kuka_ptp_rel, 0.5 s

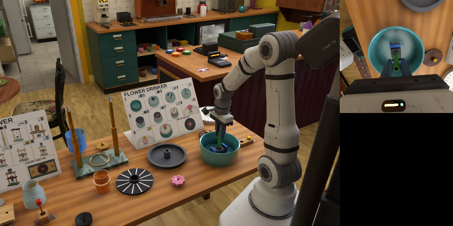R joints 24 8 130 0 42 -96, 397 -143 123, 0 -1 -100, 95 -32 0, 25. Torso joints 394. Base. Camera -173 786 818, 61 -63 -48, -73 -69 -1

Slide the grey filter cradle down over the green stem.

PTP_REL {A1 -0.55, A2 -2.78, A3 -1.75, A4 -0.12, A5 4.48, A6 0.65}
GRIP(48.6)
